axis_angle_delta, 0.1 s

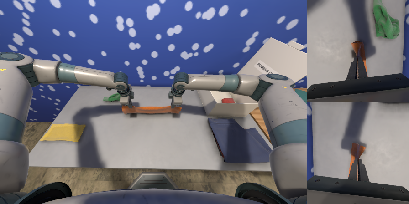R 588 -135 125, 19 0 -98, -98 1 -19, 4. L 589 162 124, 19 0 -98, 98 -1 19, 5. Base. Head 0 49. Camera 135 0 691, 66 0 -75, 0 -100 0

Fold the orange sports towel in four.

right position: -2.3 0.0 -1.6; rotation: 0.00 -1.00 0.00 4.9; gripper: 0.0
left position: -2.3 0.0 -1.5; rotation: 0.00 -1.00 0.00 4.9; gripper: 0.0
head: 0.0 -0.1
